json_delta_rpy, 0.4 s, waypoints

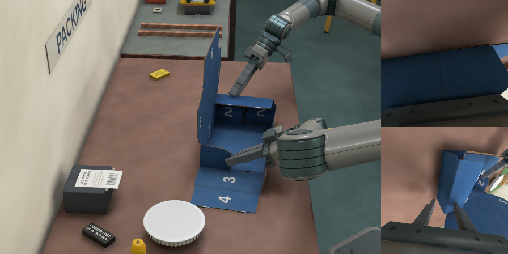R 645 -119 89, 45 55 -70, -2 79 61, 58. L 610 181 38, 88 1 -48, -1 100 0, 2. Base. Camera 439 1559 1041, 17 -82 -54, -98 -20 0

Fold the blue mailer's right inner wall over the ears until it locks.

{"right": {"position": {"x": 6.2, "y": 20.4, "z": 6.6}, "rotation": {"roll": -7.9, "pitch": -3.9, "yaw": -2.9}}, "left": {"position": {"x": 0.8, "y": 1.1, "z": -15.0}, "rotation": {"roll": 0.3, "pitch": -0.3, "yaw": 0.4}, "grip": 0.00}, "base": {"forward": 0.1, "left": -0.1, "turn_left": -0.1}}
